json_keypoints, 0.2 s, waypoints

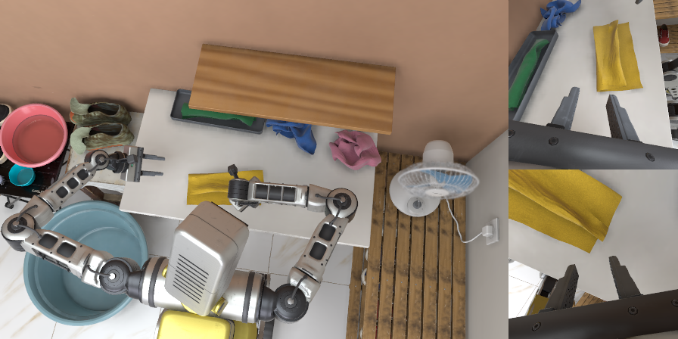R 380 -75 883, 20 -17 -97, 74 -62 26, 45. L 428 251 917, 25 -74 -62, -93 -1 -37, 39. Base. Camera -19 -168 2320, 32 7 -94, 16 -99 -2
{"right": {"points": [355.7, -55.1, 998.7, 355.9, -55.1, 874.4, 403.8, -95.1, 891.4]}, "left": {"points": [397.2, 339.5, 992.1, 400.1, 250.5, 906.4, 455.1, 251.1, 928.1]}, "base": [0.0, 0.0, 0.000]}

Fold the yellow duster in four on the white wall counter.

{"right": {"points": [357.8, -55.8, 993.5, 357.7, -53.0, 869.3, 403.5, -95.9, 885.2]}, "left": {"points": [393.3, 328.9, 992.9, 392.3, 242.2, 904.4, 451.5, 247.3, 920.1]}}
